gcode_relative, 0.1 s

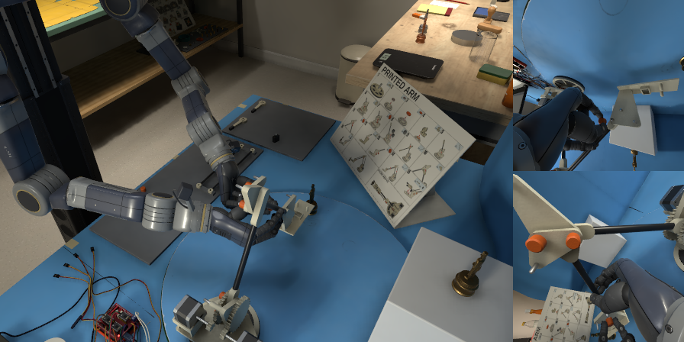R 650 -41 207, 46 89 2, 83 -43 -35, 5, tips 15 35 124, 21 56 125, 4 55 126, -12 50 122, -28 52 109. L 606 5 159, 100 -6 -2, 4 56 83, 3, tips 15 -34 124, 16 -59 126, 7 -46 63, -10 -43 56, -22 -42 51. Base. Camera 901 -576 816, -37 67 -65, 88 48 -1

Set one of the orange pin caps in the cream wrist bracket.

T1 G91 G1 X0.0 Y0.0 Z0.0 A0.0 B0.0 C0.0 S0.0
T2 G91 G1 X0.0 Y0.0 Z0.0 A0.0 B0.0 C0.0 S0.0
